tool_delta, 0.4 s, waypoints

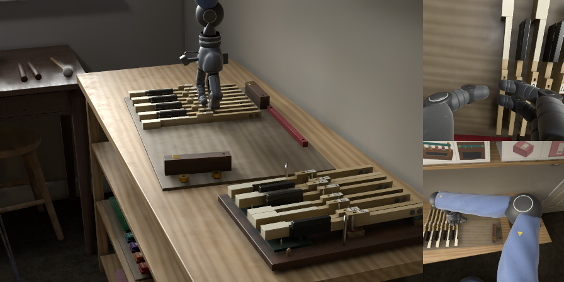R -8 650 1890, 0 100 -1, -24 1 97, 14, tips 0 -19 159, 15 18 160, -15 17 160. Base. Camera 714, 0 37 93, 100 1 0

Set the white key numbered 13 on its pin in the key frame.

R506524507500500499501t500500500i500499500m500500500 B500500501
